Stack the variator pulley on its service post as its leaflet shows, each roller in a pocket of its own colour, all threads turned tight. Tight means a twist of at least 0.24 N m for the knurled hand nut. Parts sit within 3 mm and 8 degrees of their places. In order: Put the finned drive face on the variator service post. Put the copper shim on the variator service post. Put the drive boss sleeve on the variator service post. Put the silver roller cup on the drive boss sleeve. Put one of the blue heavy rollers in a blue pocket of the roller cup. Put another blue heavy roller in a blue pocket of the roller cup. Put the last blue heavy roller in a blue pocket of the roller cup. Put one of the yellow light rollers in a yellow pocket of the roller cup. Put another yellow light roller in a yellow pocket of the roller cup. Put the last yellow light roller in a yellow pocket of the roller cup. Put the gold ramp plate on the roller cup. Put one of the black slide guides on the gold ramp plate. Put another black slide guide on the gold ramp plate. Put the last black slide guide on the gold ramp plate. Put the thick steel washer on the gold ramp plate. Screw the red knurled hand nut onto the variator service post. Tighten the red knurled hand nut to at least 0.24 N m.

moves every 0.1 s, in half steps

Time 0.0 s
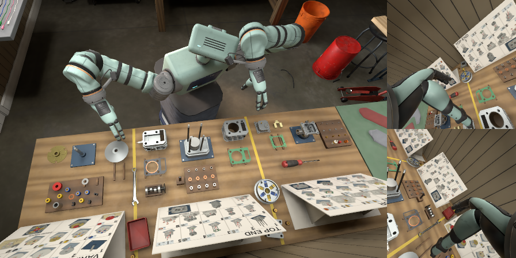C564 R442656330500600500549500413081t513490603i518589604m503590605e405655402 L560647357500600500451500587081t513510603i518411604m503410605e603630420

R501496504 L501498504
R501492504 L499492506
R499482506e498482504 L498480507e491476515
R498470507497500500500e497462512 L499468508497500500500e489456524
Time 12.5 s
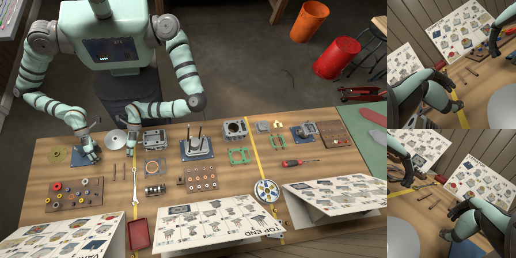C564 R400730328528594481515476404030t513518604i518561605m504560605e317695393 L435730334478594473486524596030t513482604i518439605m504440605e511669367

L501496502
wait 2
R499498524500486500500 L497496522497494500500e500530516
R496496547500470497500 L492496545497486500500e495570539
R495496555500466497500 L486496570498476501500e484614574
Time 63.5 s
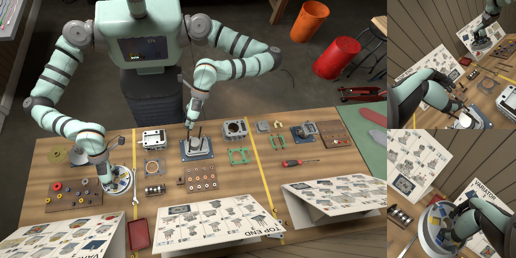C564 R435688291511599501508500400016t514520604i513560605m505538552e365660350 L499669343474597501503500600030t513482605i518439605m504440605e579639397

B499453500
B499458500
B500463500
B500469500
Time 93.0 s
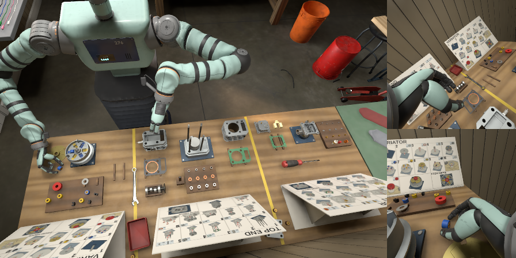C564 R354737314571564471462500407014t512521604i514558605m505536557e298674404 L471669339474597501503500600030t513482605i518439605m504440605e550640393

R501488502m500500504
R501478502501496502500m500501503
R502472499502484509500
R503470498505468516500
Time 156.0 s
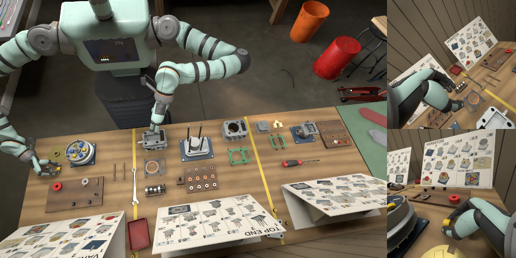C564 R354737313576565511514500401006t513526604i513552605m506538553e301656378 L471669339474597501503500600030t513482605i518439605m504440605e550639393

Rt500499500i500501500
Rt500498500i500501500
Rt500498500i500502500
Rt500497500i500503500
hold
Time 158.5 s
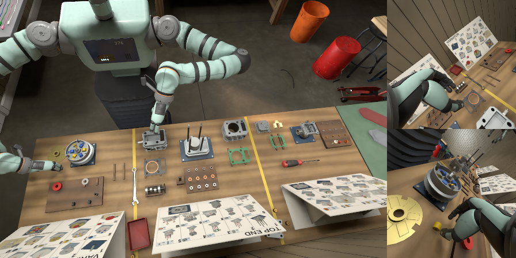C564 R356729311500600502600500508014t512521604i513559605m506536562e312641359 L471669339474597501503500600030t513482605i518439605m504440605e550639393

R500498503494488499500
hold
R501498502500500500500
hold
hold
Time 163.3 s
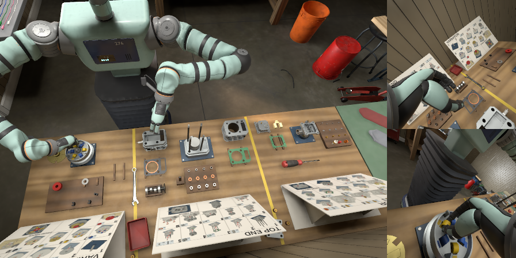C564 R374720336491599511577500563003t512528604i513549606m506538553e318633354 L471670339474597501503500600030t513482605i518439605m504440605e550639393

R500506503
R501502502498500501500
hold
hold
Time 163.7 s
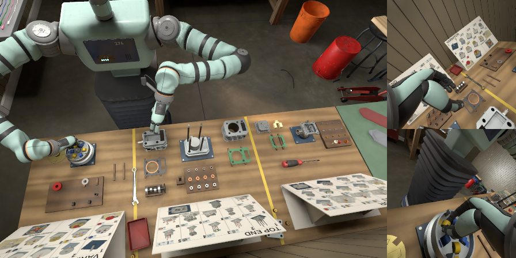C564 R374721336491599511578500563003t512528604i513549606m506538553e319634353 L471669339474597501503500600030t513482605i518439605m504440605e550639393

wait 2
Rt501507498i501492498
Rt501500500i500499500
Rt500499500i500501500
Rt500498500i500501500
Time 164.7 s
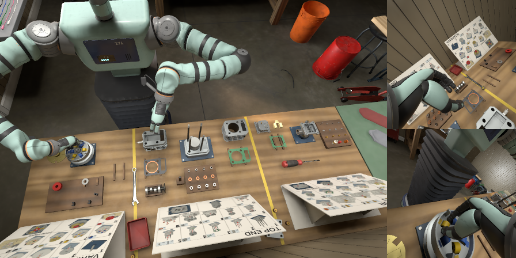C564 R374721336491599511578500563009t512524605i513553606m506538553e319634353 L471669339474597501503500600030t513482605i518439605m504440605e550639393

Ri499502499m500499506
Rm500500505
R500492503m500500503
R500486503m499499503
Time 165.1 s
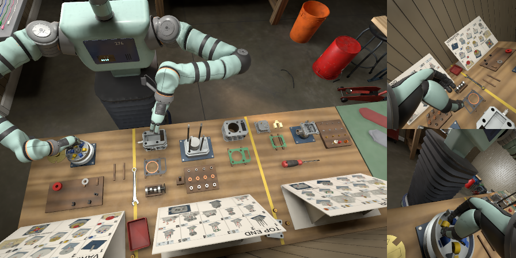C564 R374720336491599511578500563010t512523605i512555605m506537558e319634353 L471670339474597501503500600030t513482605i518439605m504440605e550639393

R500474503i500499500m499499504
R500462503
R500458503m500500502
R501460502m500501502
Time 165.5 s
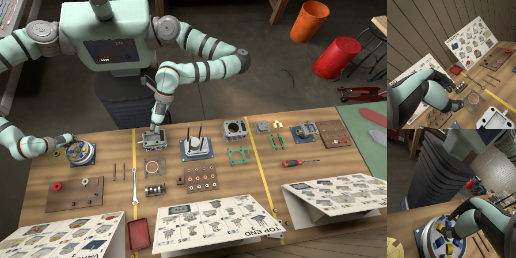C564 R374713336491599510578501563009t512523605i513555605m505536561e317630355 L471669339474597501503500600030t513482605i518439605m504440605e550639393

R500472500
R500486500
R500496503
hold
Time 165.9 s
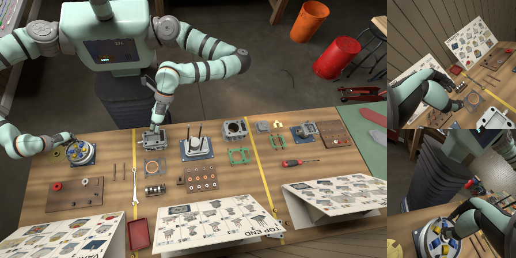C564 R374710336491599511578501563009t512523605i513554605m505537562e316628356 L471670339474597501503500600030t513482605i518439605m504440605e550639393

hold
hold
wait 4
R478504502499494498500t500495500i500506500
R455516498496486495500t500490500i500511500
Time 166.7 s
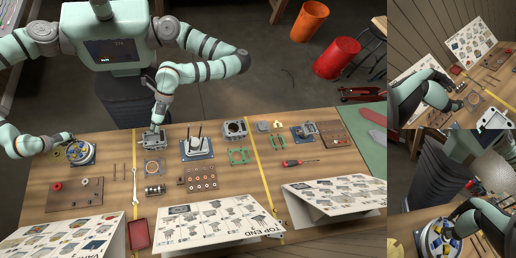C564 R372711336491599510576500565011t512523605i513555605m505537563e316628356 L471670339474597501503500600030t513482605i518439605m504440605e550639393

R433530492492478493500
R417542492491470492500
R416556490491470492500
R424562491492474493500
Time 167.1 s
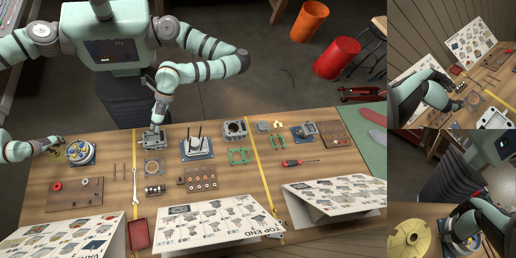C564 R355721333496600503562500578024t512514605i513565605m505537563e313632359 L471669339474597501503500600030t513482605i518439605m504440605e550639393

R439554494493480495500
R459538497495486497500
R480518501496492498500
R494502502
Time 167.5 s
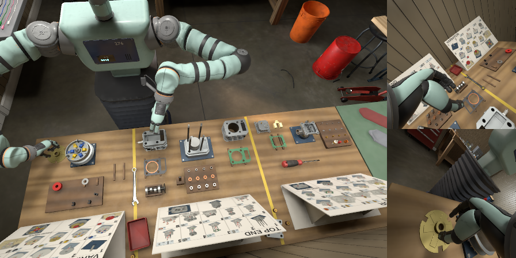C564 R346730332500600500553500585025t512514605i513565605m505537563e312637359 L471670339474597501503500600030t513482605i518439605m504440605e550639393

hold
hold
hold
R501504502
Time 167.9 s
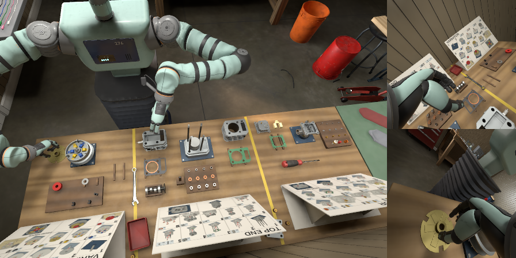C564 R346730332500600500553500585025t512514605i513565605m505537563e312637359 L471669339474597501503500600030t513482605i518439605m504440605e550639393

R501512502
R501518502
R501522502500498500500
R501516502
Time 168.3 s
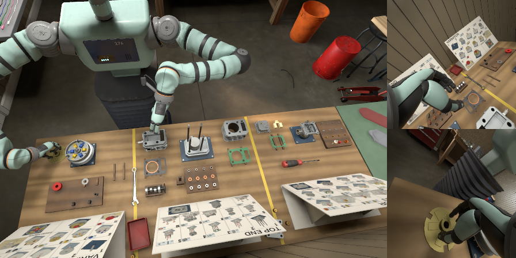C564 R346735332500600500552500585025t512514605i513565605m505537563e314640358 L471670339474597501503500600030t513482605i518439605m504440605e550639393

R501508502
R500502503
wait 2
Rt500504500i500497500
Rt500509500i500492500
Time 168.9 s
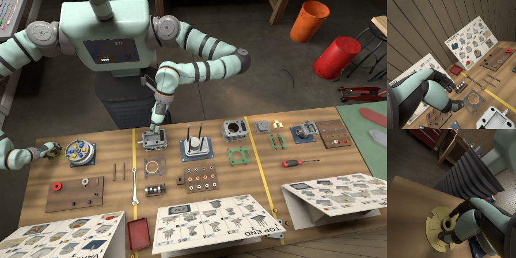C564 R346736332500600500552500585024t512514605i512565605m505537563e314641357 L471669339474597501503500600030t513482605i518439605m504440605e550639393

Rt500512500i500488500
Rt501504500i501495500
Rt501510497i502490497m500500498
R501500502t502517494i503486495m500500497
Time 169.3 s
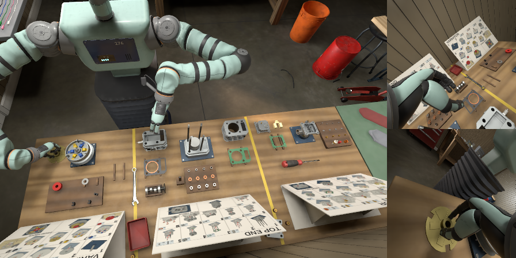C564 R346736332500600500552500585013t513521605i513557605m505537562e314641357 L471670339474597501503500600030t513482605i518439605m504440605e550639393

Rt502519493i502484494
Rt502519494i502483495m500500497
R500496503
R501488502m500500497
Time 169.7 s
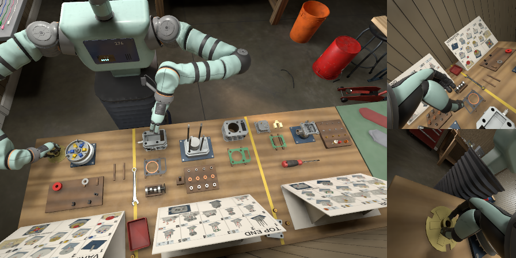C564 R346736332500600500552500585011t513523604i514556605m505537559e314641357 L471669339474597501503500600030t513482605i518439605m504440605e550639393

R502474503500502500500e500482500
R511450501500510500500
R521426501500520500500i502483494m500500498
R537414501500532500500
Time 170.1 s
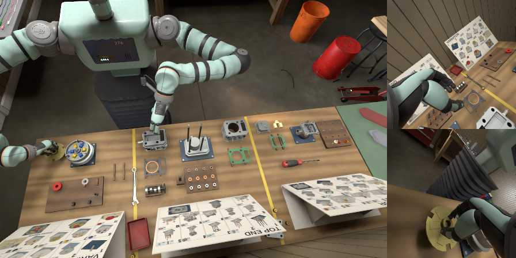C564 R348726332500600500559500581011t513523604i514556605m505537556e312634360 L471670339474597501503500600030t513482605i518439605m504440605e550639393

R551412500500546500500
R567426501502560499500m500500498
R578446499502572499500
R584466500502578499500
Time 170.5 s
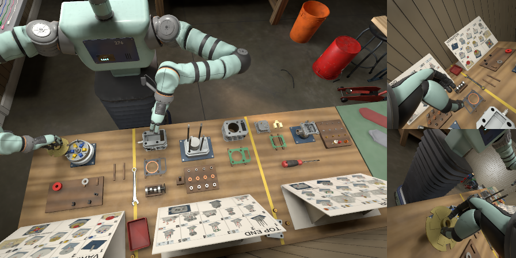C564 R360712332499600500584501554011t513523604i514556605m505537554e307627367 L471669339474597501503500600030t513482605i518439605m504440605e550639393

R584482500500576497500
R570492498499562496500e505488496 Le499502498
R550496502499546498500
R527498502499526498500
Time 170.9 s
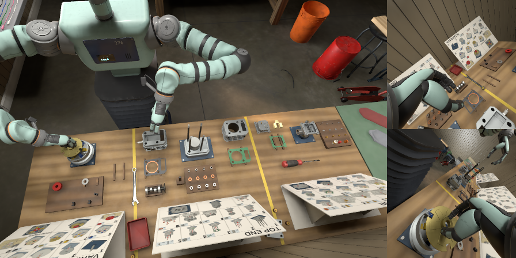C564 R377709331499600501600501502011t513523604i514556605m505537554e308624366 L471669339474597501503500600030t513482605i518439605m504440605e550639393

hold
hold
hold
hold
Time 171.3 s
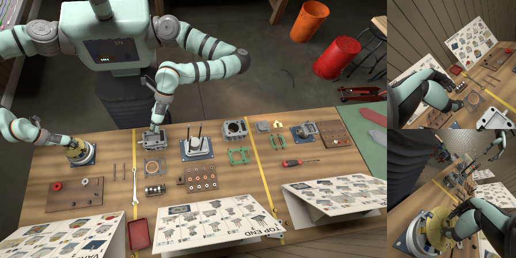C564 R378709331500600500600500499011t513523604i514556605m505537554e308624366 L471669339474597501503500600030t513482605i518439605m504440605e550639393

hold
R501502504498502501500
R500508503497504500500
R500512503497504500500
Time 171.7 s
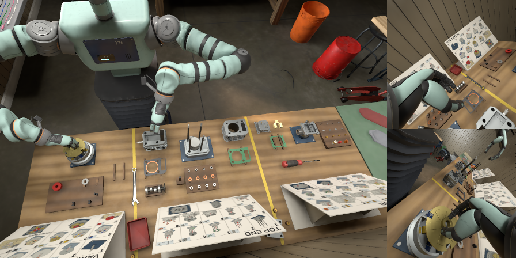C564 R378711331500600499600500497011t513523604i514556605m505537554e308625366 L471669339474597501503500600030t513482605i518439605m504440605e550639393

R500516503497504500500
R500516503
R498514501
R500514503
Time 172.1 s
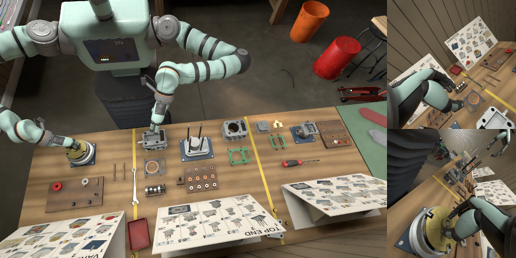C564 R377715331500600498600500495011t513523604i514556605m505537554e308627365 L471669339474597501503500600030t513482605i518439605m504440605e550639393

R501512502
R501508502
R500504503
R500500503
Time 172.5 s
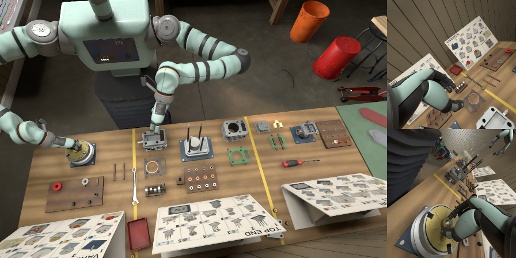C564 R378718331500600498600500495011t513523604i514556605m505537554e308628364 L471670339474597501503500600030t513482605i518439605m504440605e550639393

Rt503518494m500501499
hold
hold
hold
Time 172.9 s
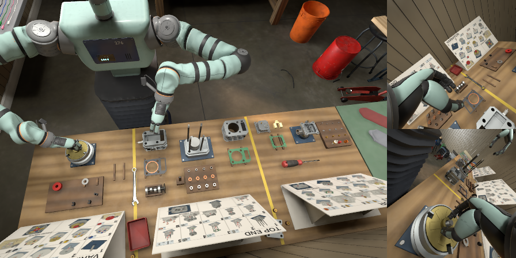C564 R378718331500600498600500495011t513523604i514556605m505538553e308628364 L471670339474597501503500600030t513482605i518439605m504440605e550639393

R500496503500502500500
R500496503500504500500
hold
R501496502498502501500
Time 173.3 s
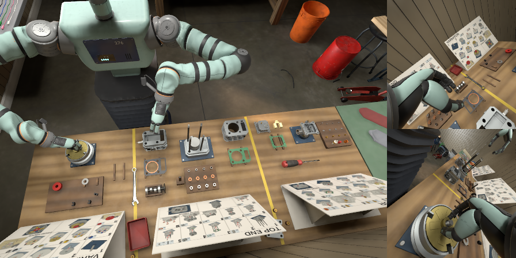C564 R377718331500600498600500494011t513523604i514556605m505538553e308628364 L471670339474597501503500600030t513482605i518439605m504440605e550639393

hold
hold
R501498504t503513496i501487496
Rt501505499i500495499
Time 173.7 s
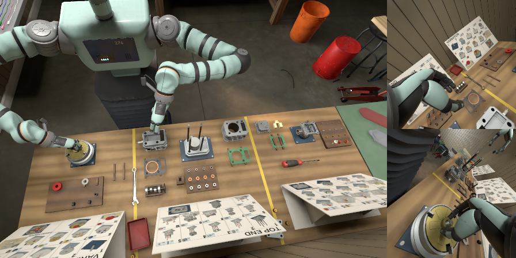C564 R378718331500600498600500493011t514523604i514556605m505538553e309628364 L471669339474597501503500600030t513482605i518439605m504440605e550639393

Rt500499500i500501500
Rt500499500
Rt500499500i501502500
Rt500498500i500502500
Rt500494500i500505500m500500501
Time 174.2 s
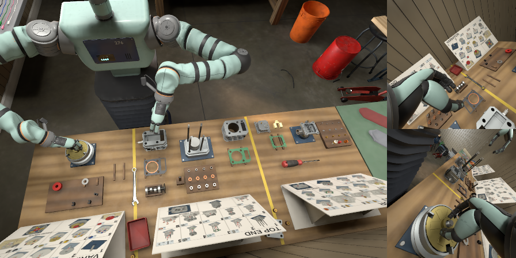C564 R378718331500600498600500493016t513520604i514559605m505538553e309628364 L471669339474597501503500600030t513482605i518439605m504440605e550639393

Ri499506500m500499505
Ri499507500m500500505
Ri499506500m500500505
R500496500i499503500m500500505
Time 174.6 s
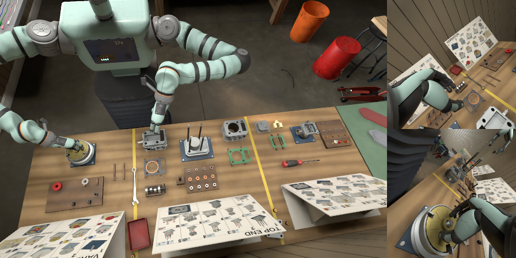C564 R378718331500600498600500493024t513515604i513567605m505538558e309628364 L471670339474597501503500600030t513482605i518439605m504440605e550639393

R500488500i499500500
R501480502i500497500m500499503
R507476489500502500500
R516478472502504499500
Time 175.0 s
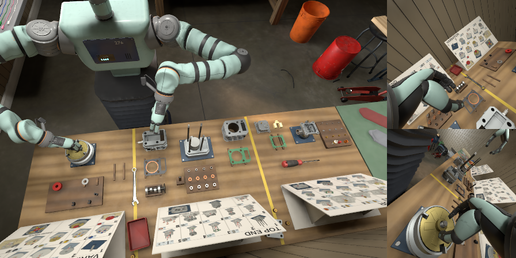C564 R378715330500600498600500492023t513515604i513565605m505537562e309626365 L471669339474597501503500600030t513482605i518439605m504440605e550639393

R532492447502506499500i500499500
R542506424500510497500
R544516414499510496500
R546524413499510496500
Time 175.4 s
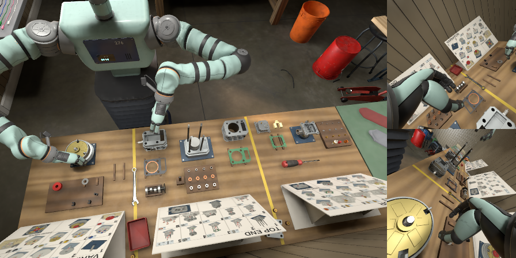C564 R386716315502600499599498487023t513515604i513564605m505536562e317631355 L471670339474597501503500600030t513482605i518439605m504440605e550639393

R547528414498512497500
R545528416499512498500
R545528416498510497500
R542528418498510497500
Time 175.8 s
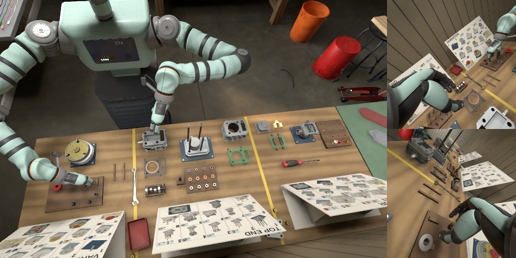C564 R398724293504600500597496478023t513515604i513564605m505536562e331642345 L471669339474597501503500600030t513482605i518439605m504440605e550639393

R533524436498510497500
R525516455496508498500
R513506477
hold
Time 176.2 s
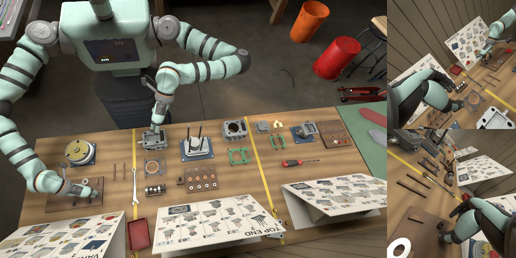C564 R403727284505600499596495474023t513515604i513564605m505536562e341649342 L471670339474597501503500600030t513482605i518439605m504440605e550639393

hold
hold
R498498501500500500500
hold
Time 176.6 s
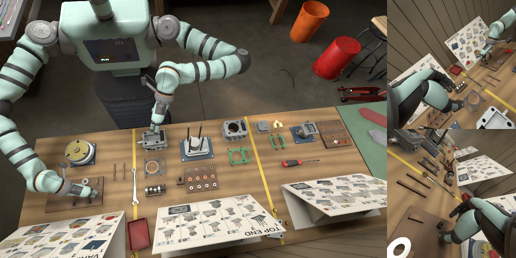C564 R403727284505600499596495474023t513515604i513564605m505536562e341649342 L471669339474597501503500600030t513482605i518439605m504440605e550639394

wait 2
R500496503
hold
R500500503t500504500i500496500
R502504503
R505510503i500496500
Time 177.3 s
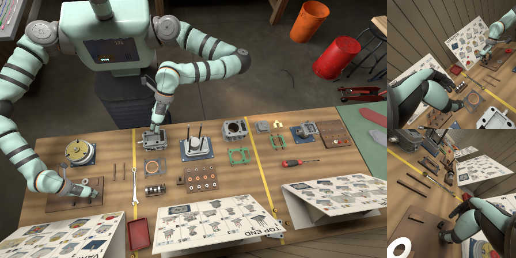C564 R403728284505600499596495474019t513517604i513561605m505536562e342650342 L471670339474597501503500600030t513482605i518439605m504440605e550639394

R505518506t500499500i500500501
R504520505t500504499i501495499
R502516503t500501500i500498500
R500508503t500503500i500495499
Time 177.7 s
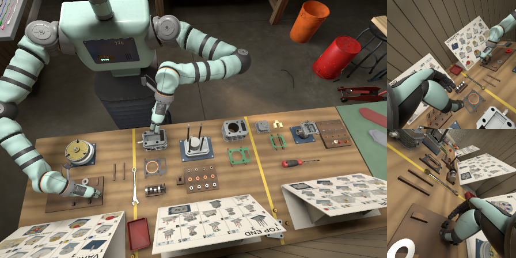C564 R404732285505600499596495474015t513520604i513558605m505536562e343653342 L471670339474597501503500600030t513482605i518439605m504440605e550639394

R500502503t500509499i501490498m500500498
Rt500499500i499500500m500500501
Rt500506499i500495499m500500499
Rt499496501i499506501m500500501
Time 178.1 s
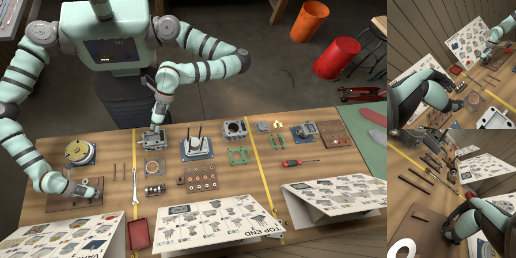C564 R404733285505600499596495474008t513524603i513553604m505536561e344654342 L471669339474597501503500600030t513482605i518439605m504440605e550639394

Rt500502501i500498501
Rt500502501
Rt500504500
Rt499505500i500495500
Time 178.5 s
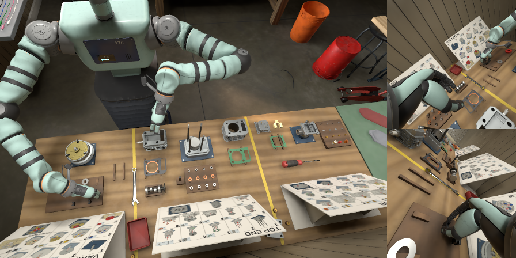C564 R404733285505600499596495474006t513525604i513553606m505536562e344654342 L471670339474597501503500600030t513482605i518439605m504440605e550639394

Rt499505500i500494500
Rt500503499i500496499
Rt501509497i501491496m500500498
Rt502515495i503486494m500500497
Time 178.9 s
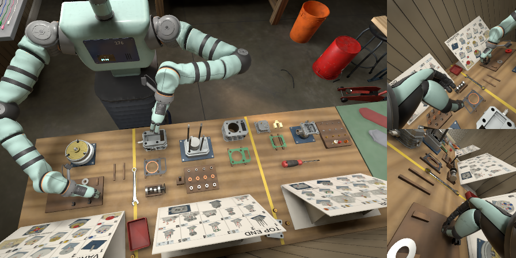C564 R404733285505600499596495474004t512527604i513550605m505536561e344654342 L471670339474597501503500600030t513482605i518439605m504440605e550639394

R498492504t502516494i503485494
R499484506498498501500t502517494m500500497
R496476514498484501500i502485494m500500497
R484468528500464500500t502516495
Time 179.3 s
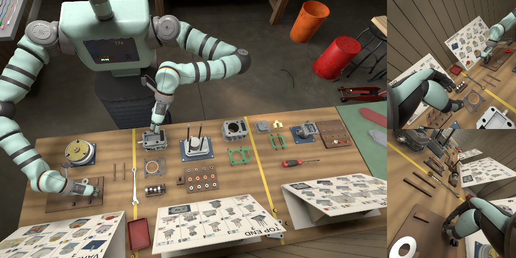C564 R403730287505600499598495483003t513527604i514550605m505537557e342652342 L471670339474597501503500600030t513482605i518439605m504440605e550639394

R477468541500446500500m500500497
R471470551500434500500
R469470555502428499500
R469472555503424500500t503516494m500500498
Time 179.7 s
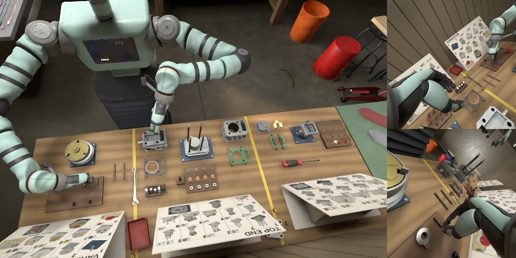C564 R397724298505600501594495533003t513527604i514550605m505537555e339649342 L471669339474597501503500600030t513482605i518439605m504440605e550639394

R469472555501424502500
R471470556501424502500
R471472556503424500500m500501499
R471472556503424500500
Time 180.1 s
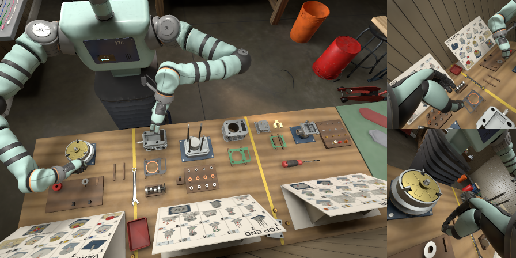C564 R390718309504600503561495579004t514527604i514550605m505537553e340643341 L471670339474597501503500600030t513482605i518439605m504440605e550639394

R472472555501424502500
R472472555502424503500
R472470555502424503500
R473470557501426502500
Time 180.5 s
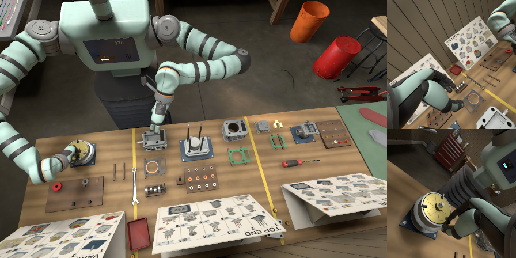C564 R384712321501600504508496600004t514527604i514550605m505538553e341634341 L471670339474597501503500600030t513482605i518439605m504440605e550639394

R475474555501426502500
R475480555501424502500
R473488557501424502500
R473498557501424502500
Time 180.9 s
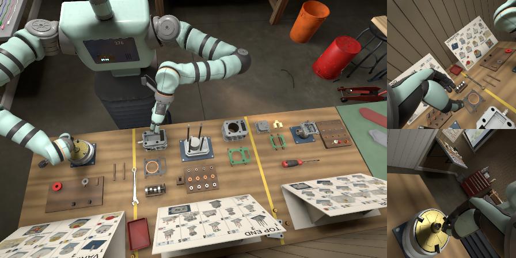C564 R378709333499600504453496588004t514527604i514550605m505538553e341625341 L471670339474597501503500600030t513482605i518439605m504440605e550639394

R477508549501432502500
R483516539501448502500e518484496
R488514527501468502500e515492496
R494510512501486502500
